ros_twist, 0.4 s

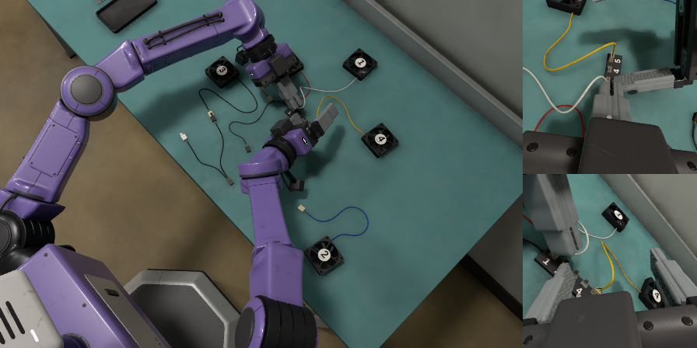R 662 75 60, 92 19 -34, 38 -55 74, 92. L 661 133 46, -1 -78 -63, -100 2 0, 2. Camera 299 -161 921, 21 24 -95, 73 -68 -1

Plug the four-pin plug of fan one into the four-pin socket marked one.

right_twist: {linear: {x: 0.000, y: 0.000, z: 0.000}, angular: {x: 0.00, y: 0.00, z: 0.00}}
right_gripper: {position: 0.094}
left_twist: {linear: {x: 0.001, y: 0.000, z: -0.007}, angular: {x: 0.00, y: 0.00, z: 0.00}}
left_gripper: {position: 0.000}
